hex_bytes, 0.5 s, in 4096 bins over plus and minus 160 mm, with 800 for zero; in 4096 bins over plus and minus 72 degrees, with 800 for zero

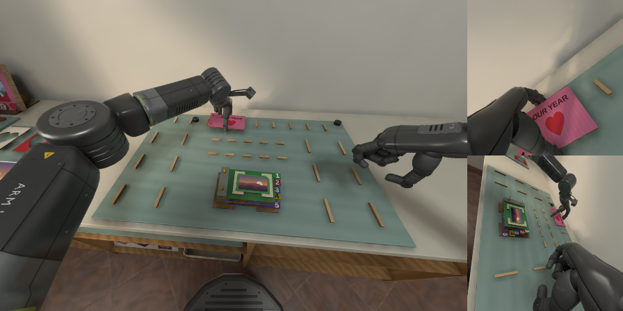R 295 274 189, -1 100 0, -71 0 70, 18, tips 17 23 106, 17 70 108, 6 43 74, -10 40 66, -21 39 60. L -29 394 538, 0 100 0, -9 0 -100, 86, tips 15 5 125, 24 -96 126, 6 -96 125, -10 -41 59, -21 -40 53. Base. Head 0 36. Camera 420, 0 75 66, 100 0 0

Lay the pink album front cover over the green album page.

800800800800800800CD78008008008008008008008008008008008008008008008669506BD8008008004278008008008008008008008008008017F97F27FD7F87F3800800800800800
